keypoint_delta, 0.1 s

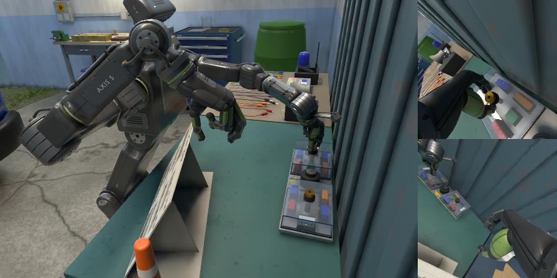R 1 278 529, 0 100 0, 100 0 -6, 46, tips 15 16 124, 24 77 126, 6 77 125, -10 40 66, -21 39 59. L 368 563 946, 0 100 -1, -63 -1 -77, 33, tips 15 -23 125, 24 -71 125, 6 -70 125, -10 -40 66, -21 -39 60. Base. Camera 660, -2 48 88, 100 5 0

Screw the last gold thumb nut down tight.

R500500500500500500500500500t500499500i500500500r500500500l500500500 L499501498500500495497501509t500500500m500500500r500500500l499500499 B500500500
